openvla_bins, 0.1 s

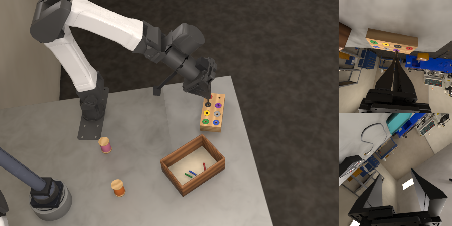R -65 419 800, 97 -14 18, -17 -97 17, 75. L 107 -49 1215, 75 51 42, 21 -79 58, 4. Camera 1009, -8 -61 -79

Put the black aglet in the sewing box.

128 128 128 128 128 128 255 123 136 114 129 132 134 0
